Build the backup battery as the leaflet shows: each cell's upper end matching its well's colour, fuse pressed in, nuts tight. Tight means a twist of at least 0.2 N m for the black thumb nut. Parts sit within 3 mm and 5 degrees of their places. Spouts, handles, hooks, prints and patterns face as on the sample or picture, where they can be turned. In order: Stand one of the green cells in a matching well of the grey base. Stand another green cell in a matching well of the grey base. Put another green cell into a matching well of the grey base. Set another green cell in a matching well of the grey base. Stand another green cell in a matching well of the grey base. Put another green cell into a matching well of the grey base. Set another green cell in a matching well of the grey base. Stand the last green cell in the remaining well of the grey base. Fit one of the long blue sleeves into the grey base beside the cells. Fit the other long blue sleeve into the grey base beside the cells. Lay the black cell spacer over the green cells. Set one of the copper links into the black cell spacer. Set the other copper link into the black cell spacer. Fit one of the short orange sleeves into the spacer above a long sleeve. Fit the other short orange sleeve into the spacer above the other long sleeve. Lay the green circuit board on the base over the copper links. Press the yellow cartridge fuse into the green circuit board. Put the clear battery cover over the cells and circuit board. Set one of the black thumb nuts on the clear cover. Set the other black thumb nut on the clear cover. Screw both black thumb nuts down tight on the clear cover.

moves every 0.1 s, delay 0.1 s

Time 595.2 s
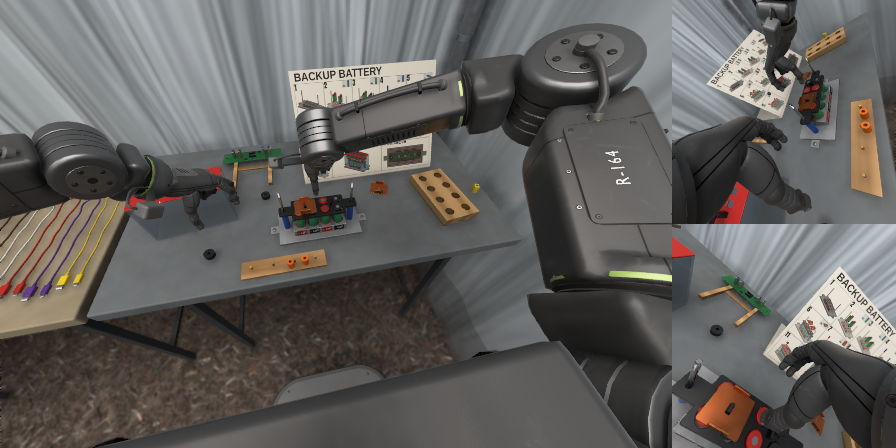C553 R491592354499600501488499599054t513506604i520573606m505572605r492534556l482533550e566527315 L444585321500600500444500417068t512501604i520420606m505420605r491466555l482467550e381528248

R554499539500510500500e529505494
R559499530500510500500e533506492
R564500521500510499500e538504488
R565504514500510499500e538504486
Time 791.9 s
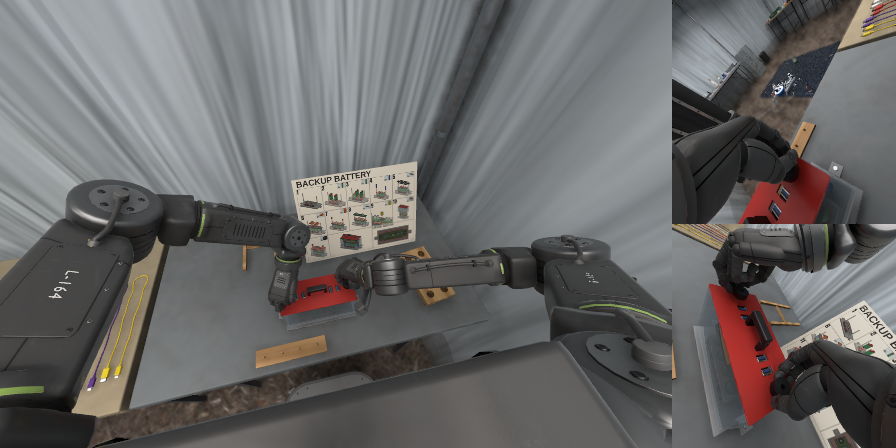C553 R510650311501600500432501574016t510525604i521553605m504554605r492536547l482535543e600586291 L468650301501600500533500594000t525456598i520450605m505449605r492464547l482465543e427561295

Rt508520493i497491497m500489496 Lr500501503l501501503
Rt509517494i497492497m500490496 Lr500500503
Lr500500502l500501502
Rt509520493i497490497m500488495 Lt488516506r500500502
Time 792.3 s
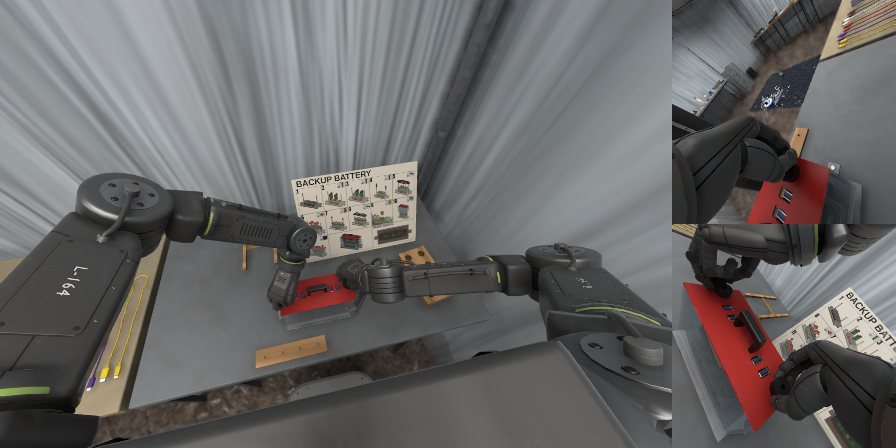C553 R510650312500600500441500581017t510525604i520554605m504554606r492536547l482535543e599589290 L468650301500600499543500590000t524455598i520449606m505449606r492465551l482467546e431559296

R500499499500499499500t504510497i499495498m500494497 L505500502501499500500t491517507i500501500m500501500l500500501
R500499499500497499500t499500500i500499500m500500501 L505500502501498500500t490521507i500497500m500497500r500500502l500500501
R501499499500484500500t499499500i500501500m501501500e504487506 L505501502501485500500t490525507i500492500m500493500l500500501
R501500499500463500500t499499500i500502500m501502500 L505501502501464500500t489527507i500491500m500492500r500500502l500500501
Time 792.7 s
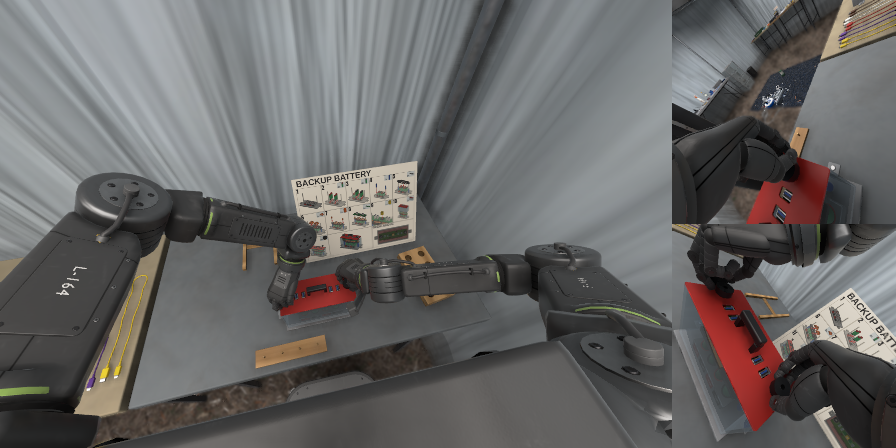C553 R510650311500600500439500580019t510523604i521554605m504555606r492536547l482535543e599589290 L468649301500600500541500591000t525455598i520448606m505447606r492466553l482467548e431559296

R501500499500445500500t500499500i500502500m500501499 L505501502501445500500t487531507m500494500l500500501e469508488
R501500499500435500500t500498500i500503500m500502500 L505501502501434500500t485535507l500500501e459506483
R502499501500436501500t501494500i500504500m500504500r500500502l500499501 L504502503501435500500t481538505r500501501e460505482
R503499504500444502500t502496500m501504499r500499503l500498505e470440545 L504502504500442500500t481539504l501500501e462504481
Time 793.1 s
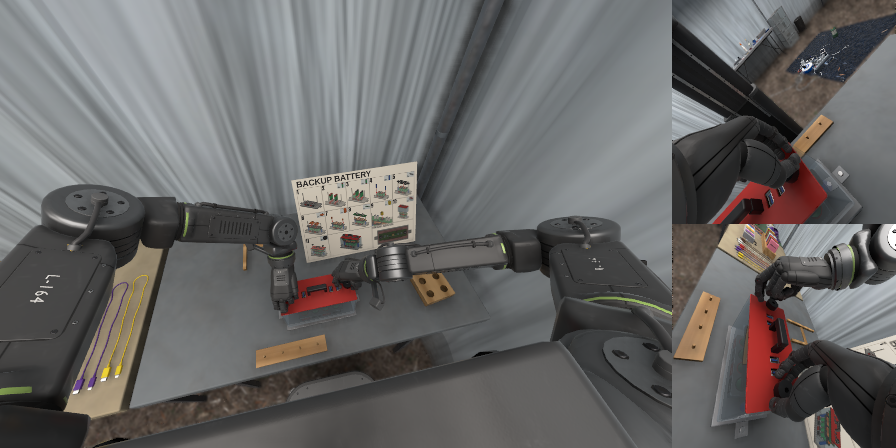C553 R510650310502600500405502530024t510521604i521557605m504558606r492536547l482535543e600578297 L468650302500600501483499599011t524464600i520440606m505440606r492466555l482467549e422561293

R504499508500452501500r500498506e473460532 L503503505500449499500t479540502e466503481
R503499510501453500500i499501500m501501500l500499502e479489517 L502503506500450499500t477539500e468501480
R501499506500445500500m501499500r500500503l500500501e479509510 L501502503500444499500t489510498e465497477
R499498499499436501500r500500502l500500501e471517511 L500499499500436500500t505486501e461495472
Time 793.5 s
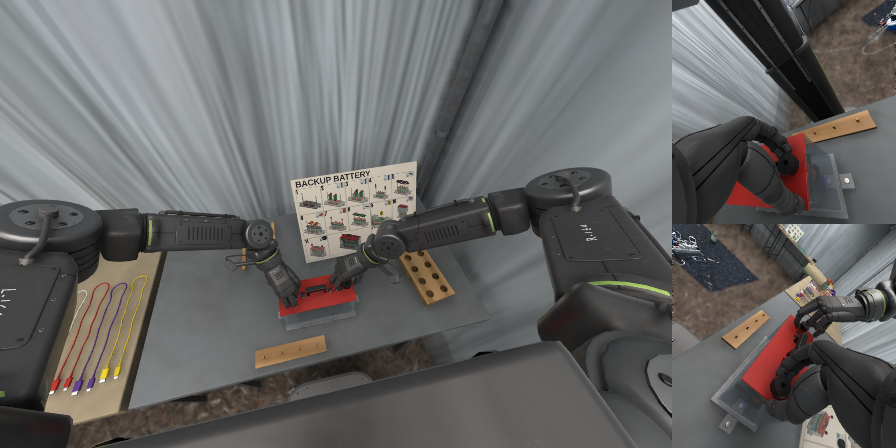C553 R510650312502600501404502472030t512518604i520560605m505562605r492534553l482533547e592564306 L468650302500600500429499571050t503503603i520440606m505440606r492467556l482467550e410561286

R498498495499431501500m500499500 L499500497501431500500t510480502e463494471
R498498495498436501500r500500502l500500501 L499500497501436499500t508485501i500499500m500499500
R498498497499452501500l501500501 L501499499501453498500t504492500
R499499499499469500500l501500501 L502499499500470497500i500498500
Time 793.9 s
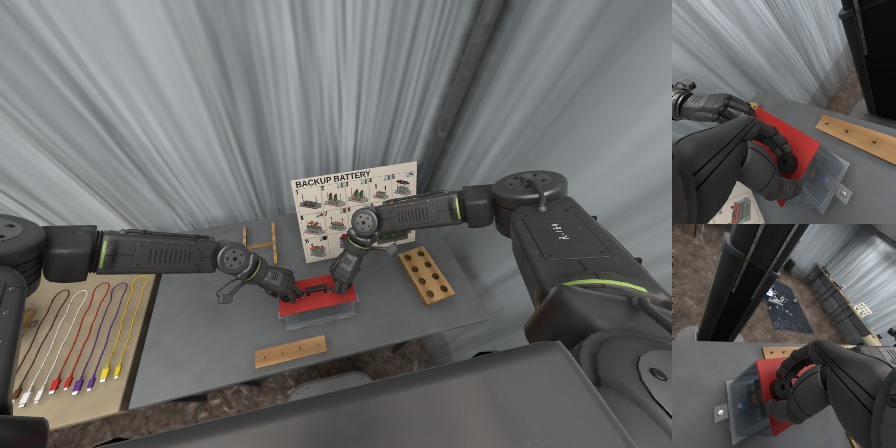C553 R510650311500600501447501415030t512518604i519560605m505560605r492534555l482533549e582569311 L468650302498600501400498505031t512484605i520441605m505440605r492467556l482467550e399558279

R501500500499480500500l500500501e481497507 L503499499500481498500i500498500
R502500500500485499500l500500501e487496505 L504499496499487498500e506489506
R501499499500487499500 L502499496499488499500e490507491
R500499498500487499500 L501499497500487500500e477529476
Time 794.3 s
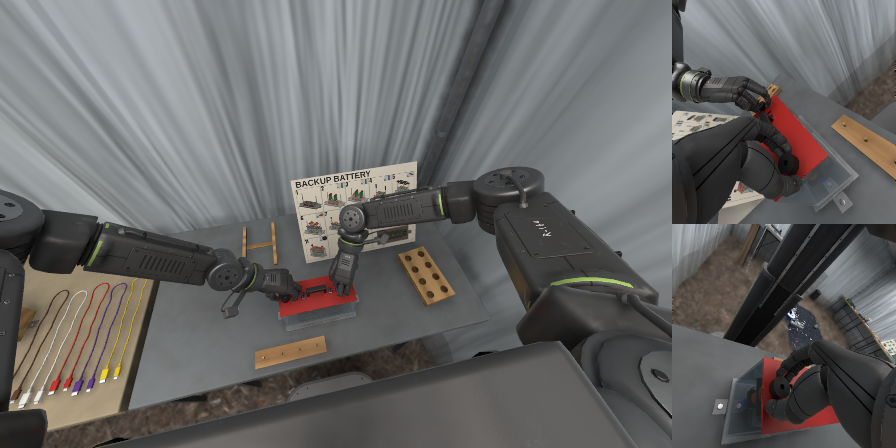C553 R510650311500600500470500405030t512518604i519560605m505560605r492534555l482533550e575569313 L469650301500600500402500482030t512482604i520439605m505439605r492467556l482467550e401550281

R499499498500487500500 L499499499501486501500i500501500
R499499498500487500500 L498499500501486501500
R500500499500487500500e488498503 L499500501501486500500
R501500500500487500500 L500500501501486500500
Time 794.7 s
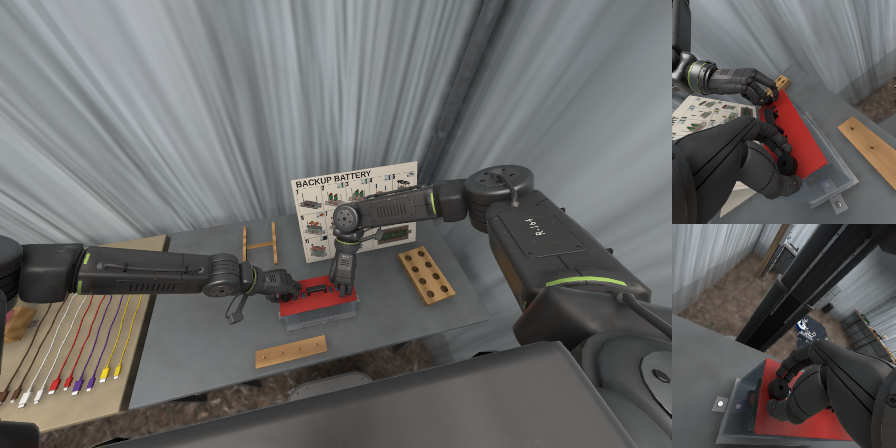C553 R510650311500600500485500401030t512518604i519560605m505560605r492534555l482533550e572569314 L469650302500600500406500467030t512482604i520440605m505439605r492467556l482467550e394559273

R501500499500477500500e476491507 L501500499501477500500
R500500499501460500500e455478512 L501500498500460500500
R500499499501456500500e453478511 L499499499501455500500
R500498499500468499500 L496499501502466500500
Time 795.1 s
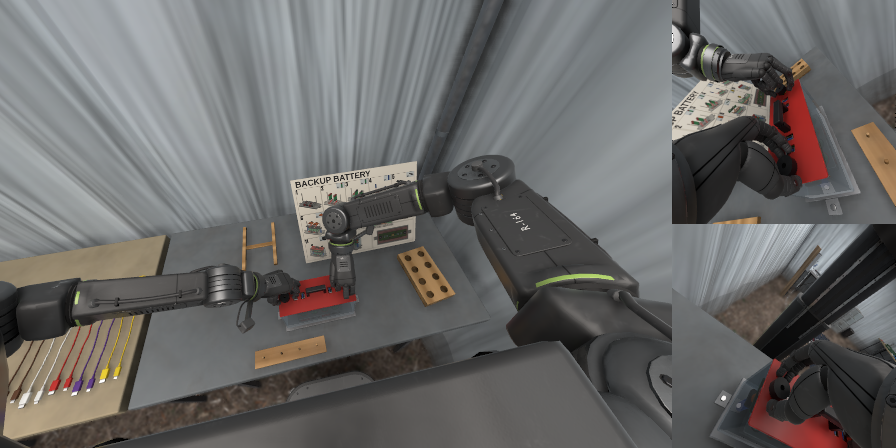C553 R510650311500600500516500401030t512518604i519560605m505560605r492534555l482533550e564566316 L469650301500600499420499440030t512482604i520440605m505439605r492467556l482467550e389571262

hold
R502500500
hold
L502500499500500500500
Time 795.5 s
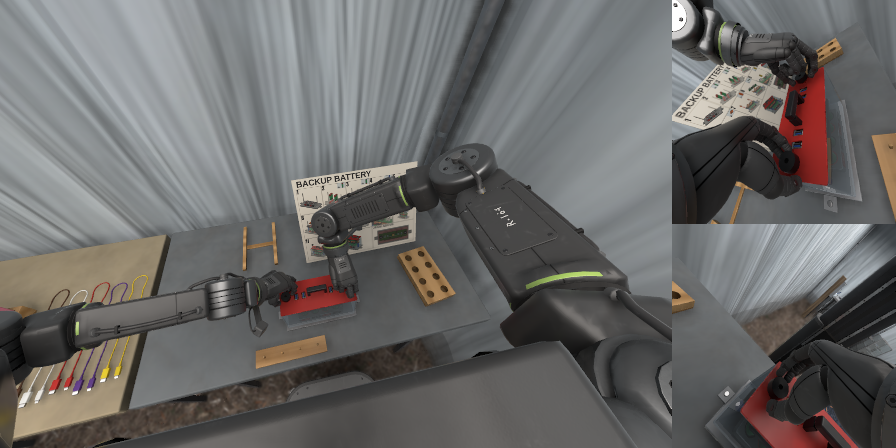C553 R510650311501600500536500407030t512518604i519560605m505560605r492534555l482533550e556562318 L468650302500600501435500424030t512482604i520440605m505439605r492467556l482467550e389580256

hold
hold
L500499498
L501499498
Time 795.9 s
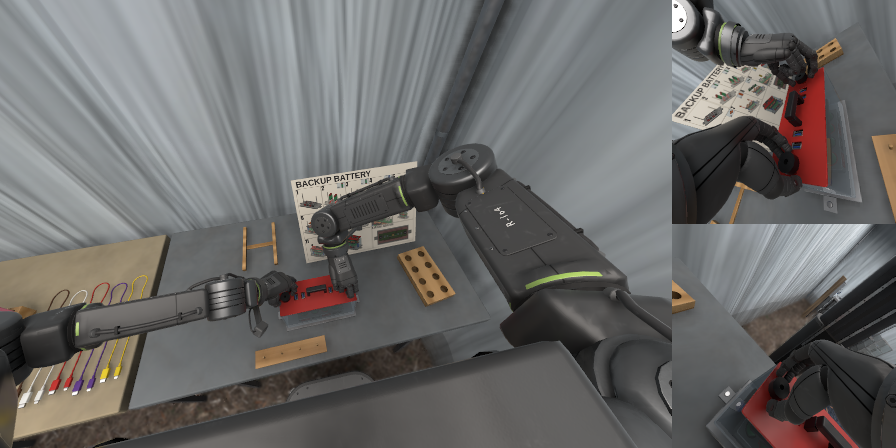C553 R510650311501600500536500407030t512518604i519560605m505560605r492534555l482533550e556563318 L468650302500600501435500424030t512482604i520440605m505439605r492467556l482467550e389580255

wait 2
Rt501504500i500496500m500496500 Lt500495500i500505500m500505500
hold
Ri500496500m500495500 Lt500495500i500505500m500506500
Rt500503500i500496500m500496500 Lt500495500i500501500m500501500
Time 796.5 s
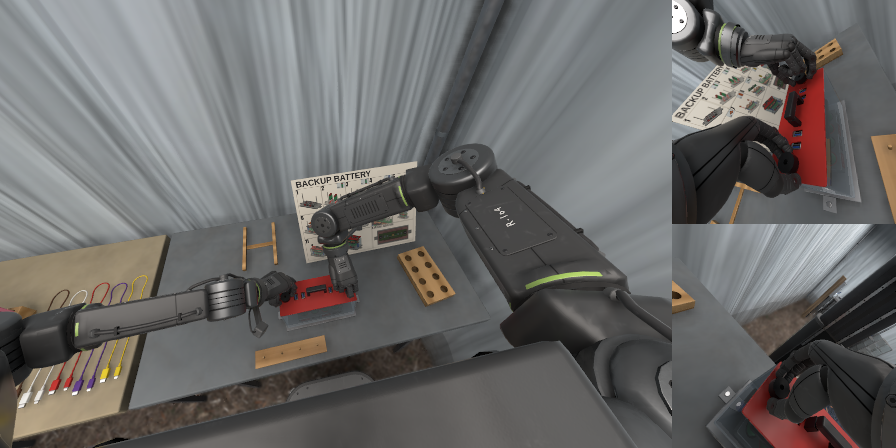C553 R510650311501600500536500407024t513520604i520557605m505558605r492534555l482533550e556563318 L468650302500600501435500424023t512479605i520443605m505442606r492467556l482467550e389580255

Rt500498500i500496500m500496500 Lt500500499i500501500m500501500
Rt501512497i500495499m500495498r500500499l500500499 Lt501486496i499508498m500508497r500500499l500500499
Rt503525491i499490496m499490495r500500497l500500498 Lt503472488i498516495m499516493r500500497l500500498
Rt504535484i498485493m499486492l501500498 Lt505464481i497521492m499520490
R501499499501509500500i498485494m499486493l501500498 L500499499500509500500l501500498
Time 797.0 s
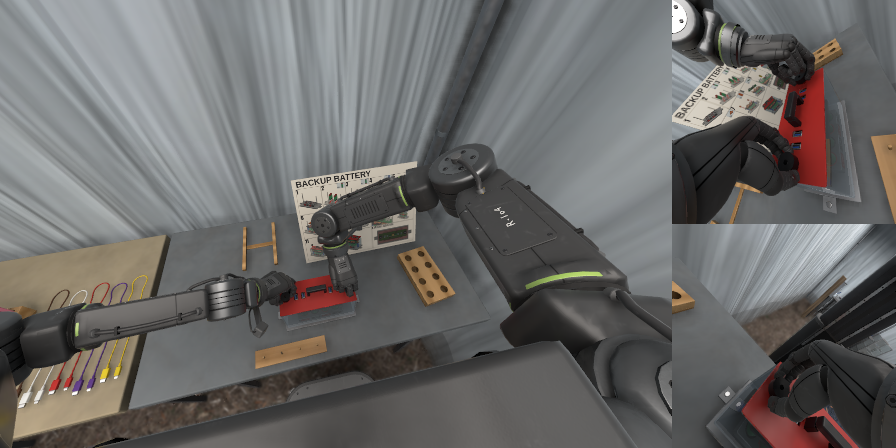C553 R510650311501600500536500407018t512523604i520554605m505553605r492534554l482533549e556563318 L468650302500600501435500424017t513475604i520445605m505444605r492467555l482467549e389580255

R501499498501524500500t506534484i497482494m500484493r500500498l501500498e517499499 L501500498500524500500t505464481i497520492m499521490r500500498l501500498
R501499498500538501500t506534483i497482493r500500498l500500498 L501500498500538500500t504465481r500500498
R501499499500546501500t508536482i497482493m500483492r500500498l500500498 L503499497499547500500m499520490r500500498l500500498e514441552
R501499499500544501500r500500498l500500498 L502499498500544500500t501469485i494516494m500517492r500500498l500500498e529430564
